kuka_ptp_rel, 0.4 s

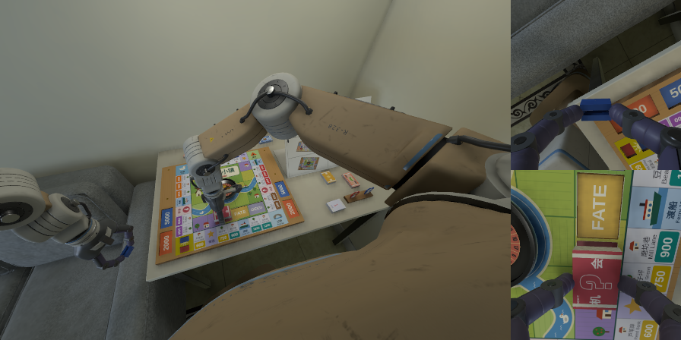R joints 90 -7 -125 73 -56 9 6, 386 -62 55, -1 0 -100, -97 22 1, 39, tips 0 -28 146, 0 27 146. L joints 96 26 -117 98 -64 0 -61, 387 229 106, 0 0 -100, 75 -67 0, 24, tips 0 21 145, 0 -20 147. Torso joints 536. Base. Camera 87 -36 640, 55 -31 -78, -49 -87 0

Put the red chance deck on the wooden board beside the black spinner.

R: PTP_REL {A1 -1.24, A2 -0.47, A3 -0.64, A4 -1.49, A5 0.59, A6 -0.22, A7 -0.63}
R: GRIP(23.6)
L: GRIP(9.8)
